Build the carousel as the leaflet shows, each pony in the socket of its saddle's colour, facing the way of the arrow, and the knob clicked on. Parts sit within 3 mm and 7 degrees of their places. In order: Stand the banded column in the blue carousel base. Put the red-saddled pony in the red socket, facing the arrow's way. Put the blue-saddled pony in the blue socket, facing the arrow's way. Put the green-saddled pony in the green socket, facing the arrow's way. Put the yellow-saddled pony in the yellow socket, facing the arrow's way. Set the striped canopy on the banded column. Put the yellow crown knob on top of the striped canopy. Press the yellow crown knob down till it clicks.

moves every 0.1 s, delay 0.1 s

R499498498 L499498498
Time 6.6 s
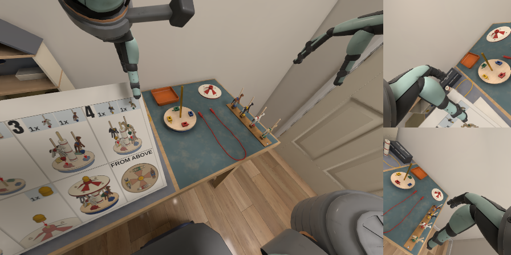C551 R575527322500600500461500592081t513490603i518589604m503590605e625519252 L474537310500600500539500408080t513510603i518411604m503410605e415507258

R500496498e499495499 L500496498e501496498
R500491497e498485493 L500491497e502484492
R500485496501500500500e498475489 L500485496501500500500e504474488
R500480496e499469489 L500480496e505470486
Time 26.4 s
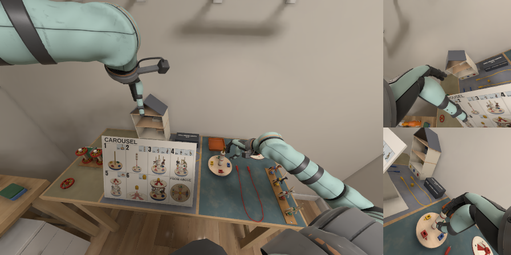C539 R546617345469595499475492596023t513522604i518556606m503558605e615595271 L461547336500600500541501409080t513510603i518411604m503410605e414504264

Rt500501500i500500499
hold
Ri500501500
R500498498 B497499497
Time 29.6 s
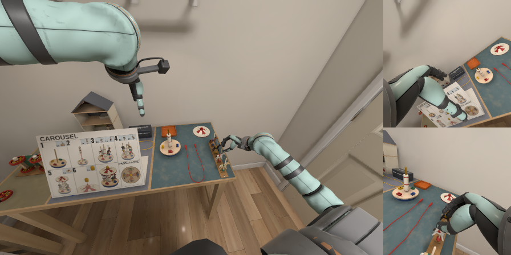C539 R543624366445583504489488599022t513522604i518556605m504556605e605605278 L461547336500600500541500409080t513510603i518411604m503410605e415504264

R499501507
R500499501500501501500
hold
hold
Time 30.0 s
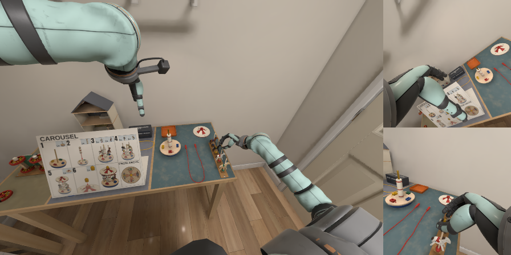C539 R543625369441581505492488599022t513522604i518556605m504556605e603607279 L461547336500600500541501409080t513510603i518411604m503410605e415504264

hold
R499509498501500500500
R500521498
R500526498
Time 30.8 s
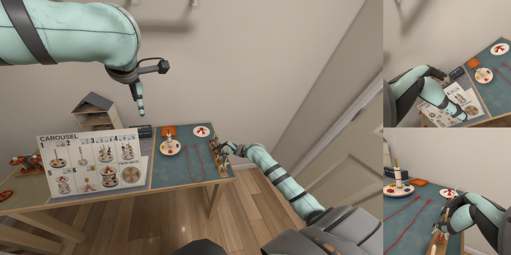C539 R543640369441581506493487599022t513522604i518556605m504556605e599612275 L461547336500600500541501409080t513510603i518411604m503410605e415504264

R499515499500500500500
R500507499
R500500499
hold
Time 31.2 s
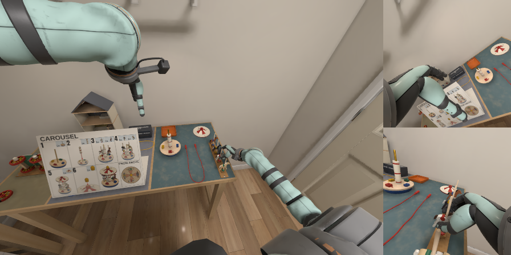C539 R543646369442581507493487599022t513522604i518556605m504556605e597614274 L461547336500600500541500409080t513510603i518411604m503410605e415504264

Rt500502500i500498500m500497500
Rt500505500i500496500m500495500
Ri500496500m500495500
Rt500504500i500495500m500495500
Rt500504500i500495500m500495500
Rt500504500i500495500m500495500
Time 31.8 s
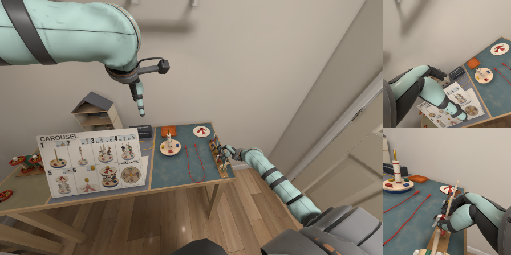C539 R543646369442581507493487599012t513527604i518552605m504551605e597614274 L461547336500600500541500409080t513510603i518411604m503410605e415504264

Rt500504500i500495500m500495500
Rt500499500i500495500m500500499
Rt500502499i500499499m500498499
Rt500504499i500499499
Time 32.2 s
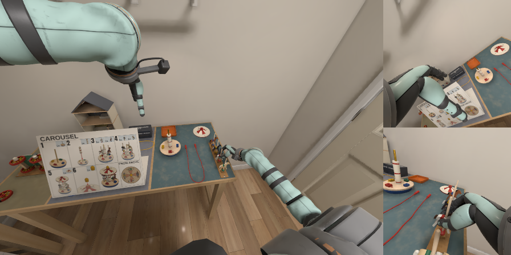C539 R543646369442581507493487599008t513528605i518547606m503548606e597614274 L461547336500600500541500409080t513510603i518411604m503410605e415504264

hold
hold
hold
R499493499
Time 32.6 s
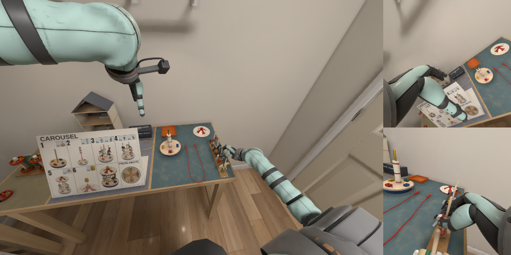C539 R543646369442581507493487599007t513529605i518548605m503548606e597614274 L461547336500600500541500409080t513510603i518411604m503410605e415504264

R499487499
R500481498e503498502
R500477498e504496503
R499476499e505494504
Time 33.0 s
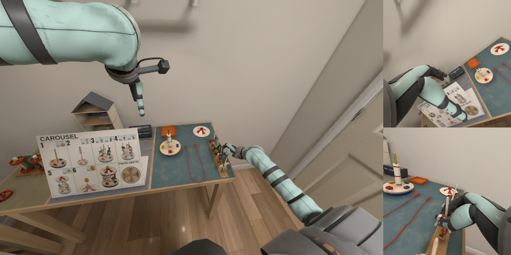C539 R543641369442581507493487599006t513529605i518548605m503548606e598613275 L461547336500600500541500409080t513510603i518411604m503410605e415504264

R499479499
R499487499
hold
hold
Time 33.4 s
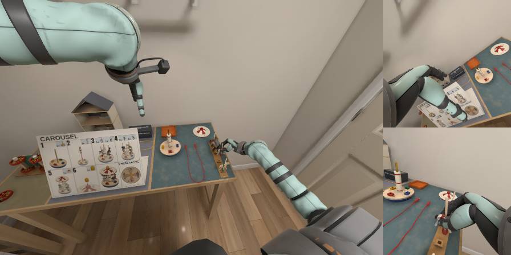C539 R543634369442581507493487599006t513529605i518548605m503548606e600611276 L461547336500600500541500409080t513510603i518411604m503410605e415504264

hold
hold
R485497500499499500500
R468497502499499501500
R456496504498498502500
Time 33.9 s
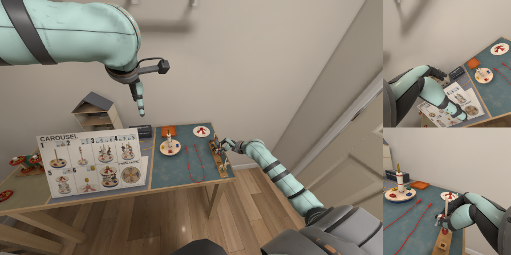C539 R538633370441581505492488599006t513529605i518548605m503548606e599611278 L461547336499600500541501409080t513510603i518411604m503410605e414504264

R449495506498498502500
R446496506498498502500
R446496505498498502500e462510521
R446495505498498502500
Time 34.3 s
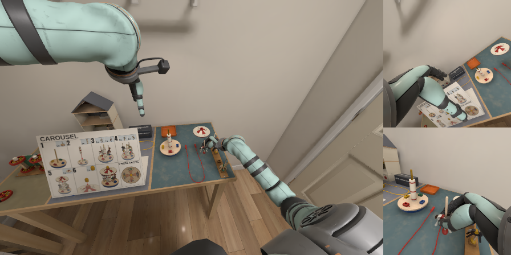C539 R516632372439579501489491599006t513529605i518548605m503548606e587615286 L461547336500600500541500409080t513510603i518411604m503410605e415504264

R446495505498498502500
R447495505498497502500
R447495505498497503500
R446495505498498503500
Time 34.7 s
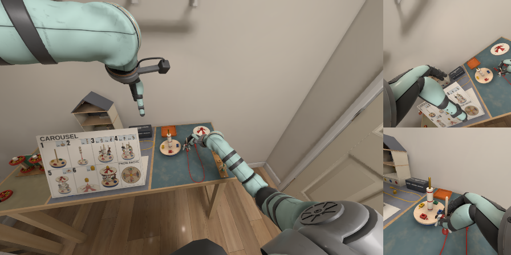C539 R492631375436577495486494599006t513529605i518548605m503548606e570617296 L462547336499600500541501409080t513510603i518411604m503410605e415503264

R448497506498498502500
R459503507
R472509509499499501500
R485513510
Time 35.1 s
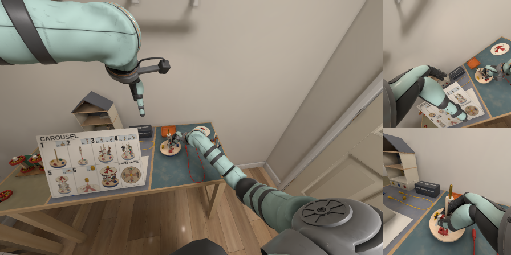C539 R471632378434575491483497598006t513529605i518548605m503548606e553614303 L462547336500600500541500409080t513510603i518411604m503410605e415503264

R495514509
R499508504
R500501500
hold
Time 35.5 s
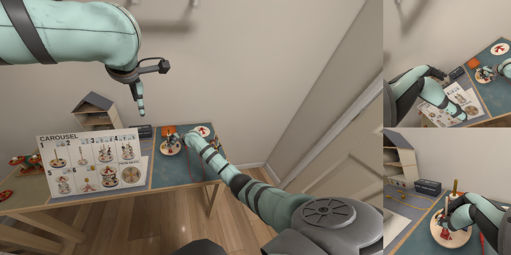C539 R468637381434574490482497598006t513529605i518548605m503548606e548612305 L462547336500600500541500409080t513510603i518411604m503410605e415503263

hold
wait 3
R501499499
hold
hold
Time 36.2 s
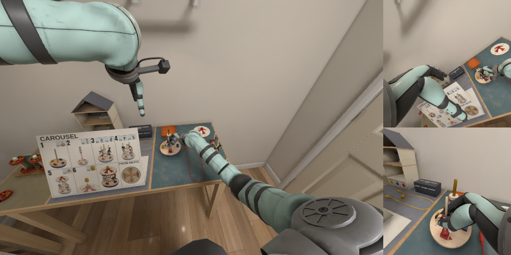C539 R469637382434575491483497598006t513529605i518548605m503548606e549612305 L462547336500600500541500409080t513510603i518411604m503410605e415503264

R500498499
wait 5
R499500499500500501500
R499502500
R499503500
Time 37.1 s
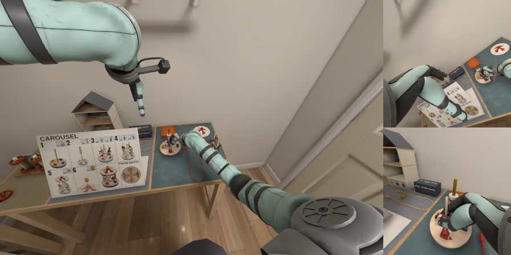C539 R468638382433574491483497598006t513529605i518548605m503548606e548612305 L462547336500600500541500409080t513510603i518411604m503410605e415503264

R499503499
hold
hold
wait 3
R500501499
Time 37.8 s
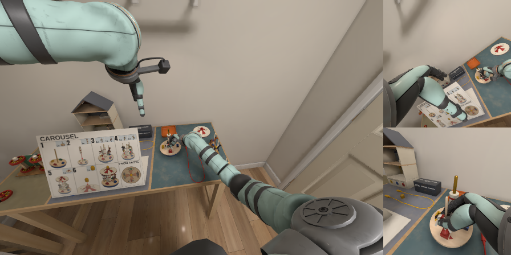C539 R468639382433574491483497598006t513529605i518548605m503548606e548612305 L462547336500600500541501409080t513510603i518411604m503410605e415503264

R500504499t501502499m500499500
Rt500501500i500499500m500499500
Rt500499500i500501500m500501500
Rt500499500i500502500m500502500
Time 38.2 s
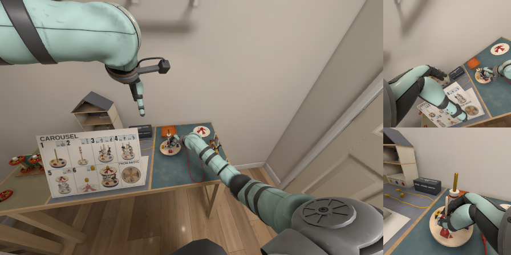C539 R468641382433574491483497598007t513529605i518548605m503548606e548612305 L462547336500600500541500409080t513510603i518411604m503410605e415503264

Rt500498500i500503500m500503500
Rt500497500i500503500m500503500
Rt500497500i500504500m500505500
hold
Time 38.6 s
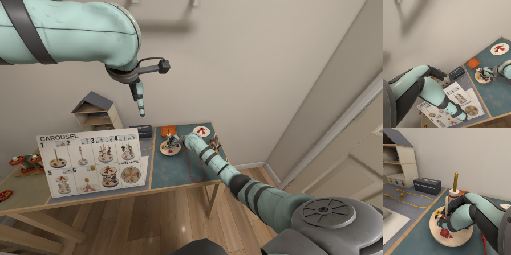C539 R468641382433574491483497598011t513527605i518551605m503550606e548612305 L462547336500600500541500409080t513510603i518411604m503410605e415503264

hold
hold
R500497498
R500488498
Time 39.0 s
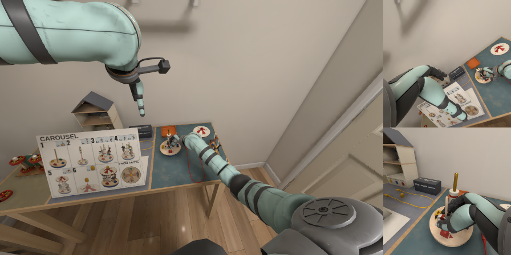C539 R468641382433574491483497598016t513525605i518554605m503554606e548612305 L462547336500600500541500409080t513510603i518411604m503410605e415503264

R500478499
R500472499
R501471499t500498500i500502500m500502500
R504472500501500498500
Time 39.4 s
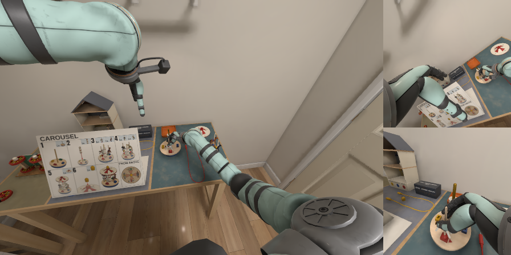C539 R468632382433574491483497598017t513525605i518554605m503554606e549611307 L462547336500600500541500409080t513510603i518411604m503410605e415503264

R508475501502500495500
R516482503503501491500
R524488505504501486500
R533494508505501481500
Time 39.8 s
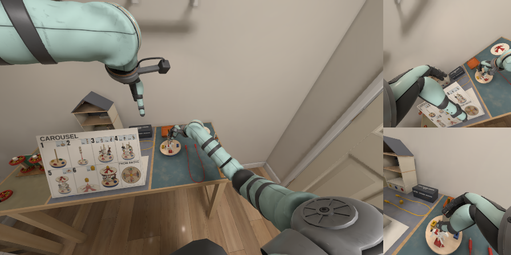C539 R473623383439579493483496599020t513523605i518556605m503556606e551609309 L462547336500600500541500409080t513510603i518411604m503410605e415503264

R538498509506501478500
R541498510506501476500
R543499511506502475500
R543500510507502475500
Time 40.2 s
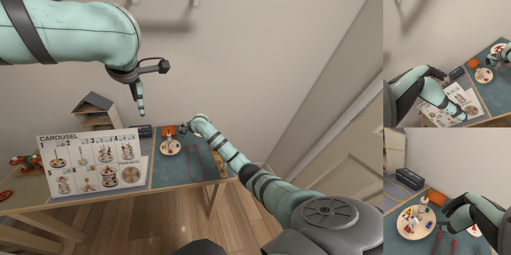C539 R493623389472596503483492598020t513523605i518556605m503556606e559604313 L462547336500600500541500409080t513510603i518411604m503410605e415503264

R542500510507501475500
R542500510507500475500
R542500511507500475500
R542501510506501475500
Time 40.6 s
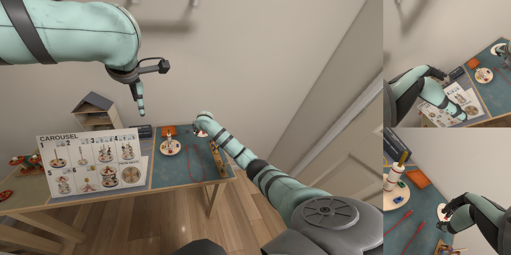C539 R513624394510598514480488597020t513523605i518556605m503556606e566601315 L462547336500600500541500409080t513510603i518411604m503410605e415503264

R541501510506501475500
R537501509505500478500
R530501507504500482500
R522500505504500487500
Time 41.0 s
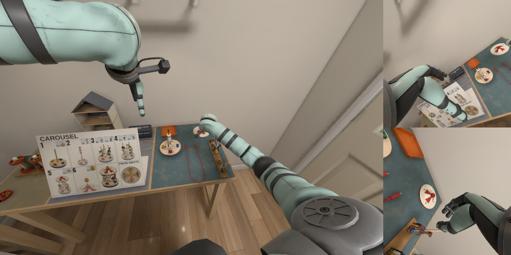C539 R530625399540589521477487596020t513523605i518556605m503556606e570599315 L462547336500600500541500409080t513510603i518411604m503410605e415503263

R514499502503500491500
R507498500501500495500
hold
R499498499
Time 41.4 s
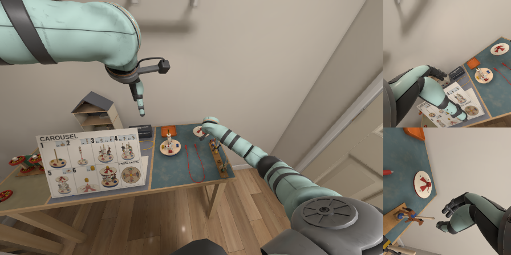C539 R538625401553581525475487596020t513523605i518556605m503556606e573598315 L462547336500600500541500409080t513510603i518411604m503410605e415503263

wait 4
R499498498
hold
R499498498
hold
hold
R500509498
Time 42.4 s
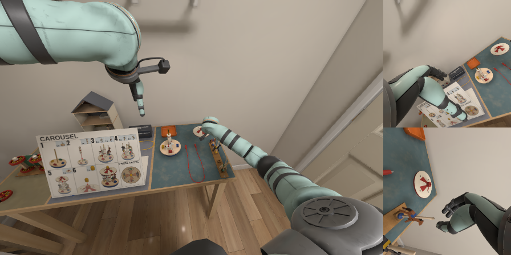C539 R538625401553581524475487596020t513523605i518556605m503556606e572598315 L462547336500600500541500409080t513510603i518411604m503410605e415503263

R500520499
R499526499e497503499
R499527498
R500524498
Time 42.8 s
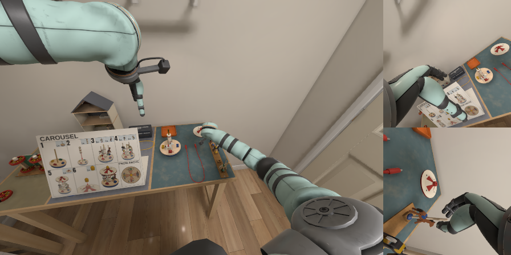C539 R538635401553581524475487596020t513523605i518556605m503556606e572599314 L462547336500600500541500409080t513510603i518411604m503410605e415503263

R500521499
R499518499
R499514498
R500507498
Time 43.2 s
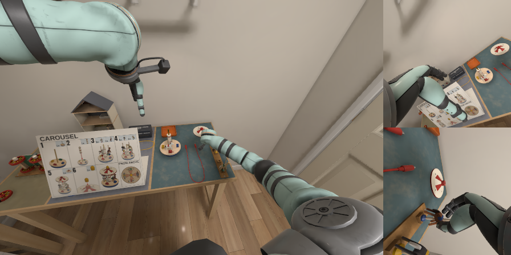C539 R538645401553581524475487596020t513523605i518556605m503556606e570602313 L462547336500600500541501409080t513510603i518411604m503410605e415503263

hold
hold
Rt500504500i500497500m500496500
Rt500506500i500495500m500494500
Rt500506500m500494500
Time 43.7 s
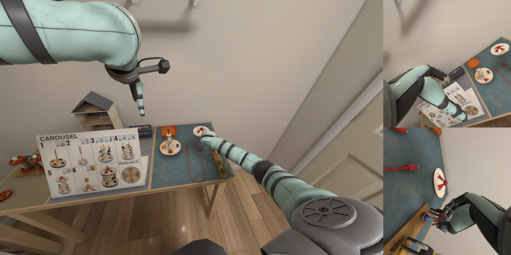C539 R538646401553581524475487596019t513523605i518555605m503555606e570602313 L462547336500600500541501409080t513510603i518411604m503410605e415503263

Rt500506500i500495500m500494500
Rt500505500i500495500m500494500
Rt500505500i500495500m500494499
Rt500502499m500498499
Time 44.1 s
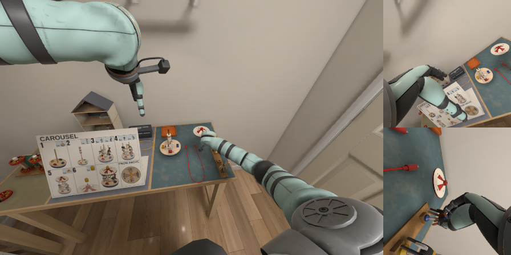C539 R538646401553581524475487596007t513529605i518549606m503548606e570602313 L462547336500600500541500409080t513510603i518411604m503410605e415503263

Rt500504498i499498499m500498498
hold
hold
hold
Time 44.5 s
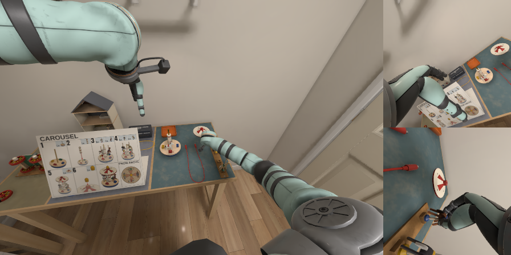C539 R538646401553581524475487596006t513529605i518548605m503548606e570602313 L462547336500600500541500409080t513510603i518411604m503410605e415503264

R499493499
R499486499
R500480498
R500477498501500499500
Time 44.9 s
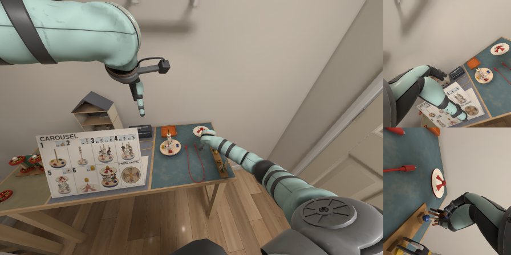C539 R538643401553581524475487596006t513530604i517548605m503548605e571601313 L462547336500600500541500409080t513510603i518411604m503410605e415503263

R500477499
R499479499
R499486499
hold
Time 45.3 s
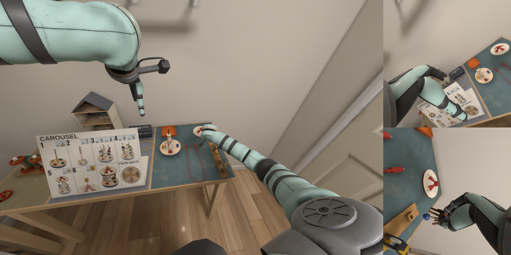C539 R538635401553581525475487596006t513530604i517548605m503548605e572600314 L462547336500600500541500409080t513510603i518411604m503410605e415503264

hold
hold
R494498497500495500500e503496502
R488498496499490500500
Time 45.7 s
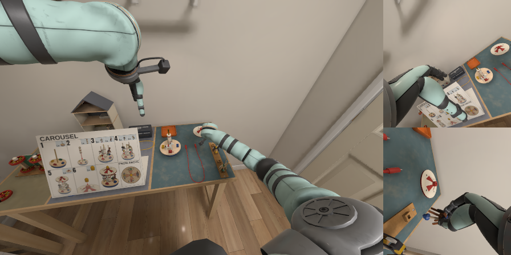C539 R537634401553581527472487595006t513530604i517548605m503548605e572599314 L462547336500600500541500409080t513510603i518411604m503410605e415503263

R482497495499486500500
R477496494500481499500
R472496493500477499500
R468496492499473500500
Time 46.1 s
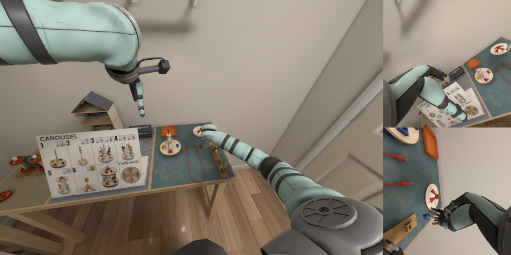C539 R528633400546580538451488586006t513530604i517548605m503548605e575598314 L462547336500600500541500409080t513510603i518411604m503410605e415503264

R465496492499470499500
R463496492499468499500
R462495493499468499500
R462495493499468499500
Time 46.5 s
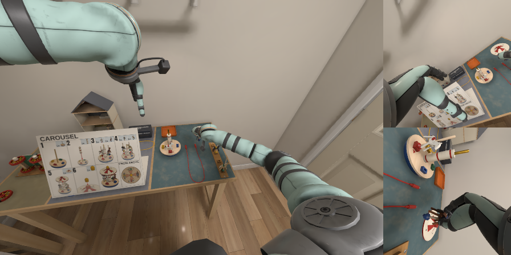C539 R510632397524580555414491550006t513530604i517548605m503548605e578591318 L461547336500600500541501409080t513510603i518411604m503410605e415503264

R463495493500469500500
R466495493500471500500
R471495494500474500500t499504499m500499500
R475496496500478500500
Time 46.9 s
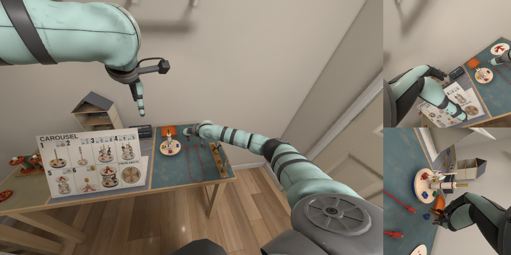C539 R496631395502580560401492513006t513530604i517548605m503548605e575583323 L462547336500600500541501409080t513510603i518411604m503410605e415503263

R478496497500481499500
R480498496500484499500
R481504495500488500500
R483509495500492500500
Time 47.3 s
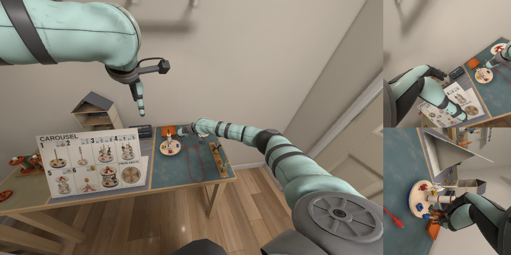C539 R485632393485580558401493485006t512530604i517548605m503548606e567578327 L462547336500600500541501409080t513510603i518411604m503410605e415503263

R486512496500496500500
R490513497
R494508498
hold
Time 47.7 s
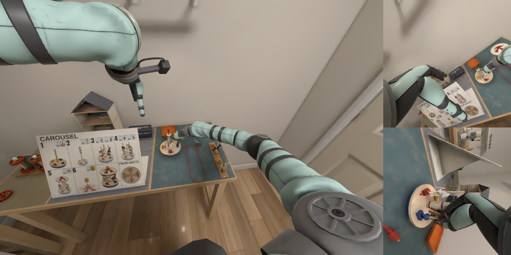C539 R480637393483580557402493481006t512530604i517548605m503548606e562582326 L462547336500600500541500409080t513510603i518411604m503410605e415503263

hold
hold
hold
R500498498502500501500
R499499498502501503500
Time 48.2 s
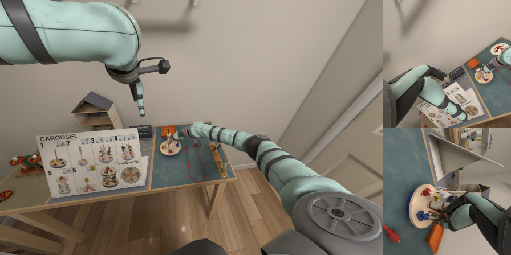C539 R480638393483579558402493481006t512530604i517548605m503548606e562583326 L462547336500600500541500409080t513510603i518411604m503410605e415503263

R498499499502501503500e500501500
R498498499502501502500
hold
R500498498
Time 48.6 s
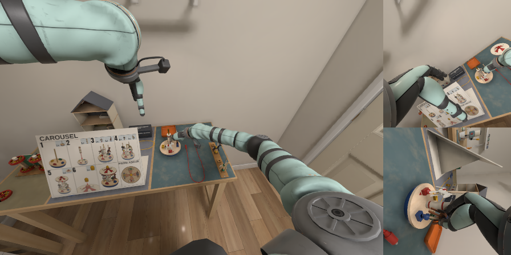C539 R480638393481578560402490482006t512530604i517548605m503548606e562583326 L462547336500600500541500409080t513510603i518411604m503410605e415503263

hold
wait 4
R499499499501501500500
R499501499
R500502498
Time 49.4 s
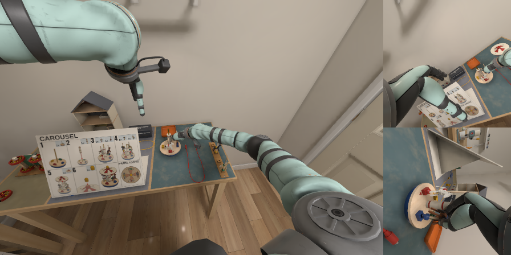C539 R480638393482577561402490483006t512530604i517548605m503548606e562583326 L462547336500600500541500409080t513510603i518411604m503410605e415503263

R500502498
R499501498
R499499498
hold
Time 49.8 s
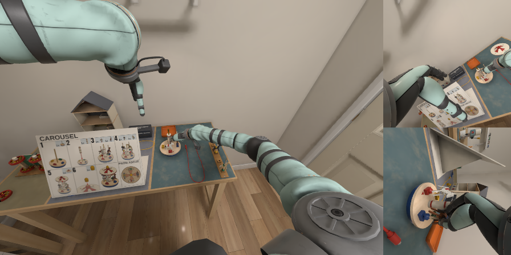C539 R480640393482577561402490483006t512530604i517548605m503548606e562584326 L462547336500600500541500409080t513510603i518411604m503410605e415503263

hold
hold
R500500498
R500503498t500503499
Rt500501500i500499500m500499500
